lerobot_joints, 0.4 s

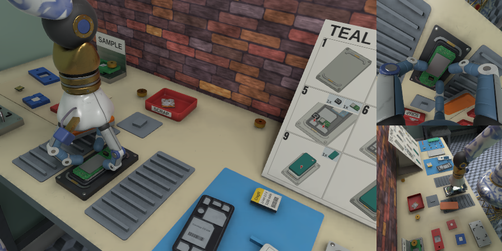R joints -40 17 -42 126 12 41 -100, 410 4 17, 0 -6 -100, -1 100 -6, 42, tips 0 -32 134, 23 15 131, -23 15 131. Torso joints 414. Base. Camera 127 -359 407, 71 42 -57, 55 -83 7
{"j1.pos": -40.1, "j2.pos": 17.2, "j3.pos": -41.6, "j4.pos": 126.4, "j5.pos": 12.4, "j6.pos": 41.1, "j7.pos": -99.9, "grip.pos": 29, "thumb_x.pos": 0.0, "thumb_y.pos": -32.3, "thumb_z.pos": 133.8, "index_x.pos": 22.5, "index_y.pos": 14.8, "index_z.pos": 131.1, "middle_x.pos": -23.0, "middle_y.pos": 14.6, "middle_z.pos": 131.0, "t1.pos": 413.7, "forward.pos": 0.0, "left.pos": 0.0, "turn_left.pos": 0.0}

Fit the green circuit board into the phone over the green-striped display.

{"j1.pos": -39.6, "j2.pos": 17.8, "j3.pos": -41.2, "j4.pos": 126.6, "j5.pos": 13.0, "j6.pos": 40.4, "j7.pos": -100.4, "grip.pos": 26, "thumb_x.pos": 0.0, "thumb_y.pos": -29.0, "thumb_z.pos": 132.5, "index_x.pos": 22.0, "index_y.pos": 12.8, "index_z.pos": 130.6, "middle_x.pos": -21.7, "middle_y.pos": 12.7, "middle_z.pos": 130.5, "t1.pos": 413.7, "forward.pos": -0.1, "left.pos": 0.1, "turn_left.pos": 0.0}
